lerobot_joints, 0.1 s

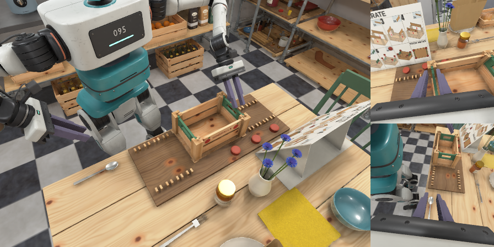R joints 103 116 -95 142 -61 76 -49, 248 -272 241, 15 55 -82, 96 -27 0, 27. L joints 80 78 -98 128 -137 43 51, 502 269 164, 67 -22 -71, -32 -95 0, 27. Torso joints 359. Base. Camera 774 -357 801, -43 47 -77, 73 68 1
{"right_j1.pos": 103.3, "right_j2.pos": 116.2, "right_j3.pos": -94.6, "right_j4.pos": 142.1, "right_j5.pos": -61.5, "right_j6.pos": 75.6, "right_j7.pos": -49.2, "right_grip.pos": 21, "left_j1.pos": 79.9, "left_j2.pos": 78.3, "left_j3.pos": -97.6, "left_j4.pos": 127.8, "left_j5.pos": -136.6, "left_j6.pos": 42.8, "left_j7.pos": 50.6, "left_grip.pos": 21, "t1.pos": 358.7, "forward.pos": 0.0, "left.pos": 0.0, "turn_left.pos": 0.0}

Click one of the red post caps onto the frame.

{"right_j1.pos": 103.3, "right_j2.pos": 116.1, "right_j3.pos": -94.6, "right_j4.pos": 142.1, "right_j5.pos": -61.5, "right_j6.pos": 75.6, "right_j7.pos": -49.1, "right_grip.pos": 21, "left_j1.pos": 87.8, "left_j2.pos": 77.1, "left_j3.pos": -101.4, "left_j4.pos": 120.1, "left_j5.pos": -117.8, "left_j6.pos": 37.0, "left_j7.pos": 29.4, "left_grip.pos": 21, "t1.pos": 358.5, "forward.pos": 0.0, "left.pos": 0.1, "turn_left.pos": 0.0}
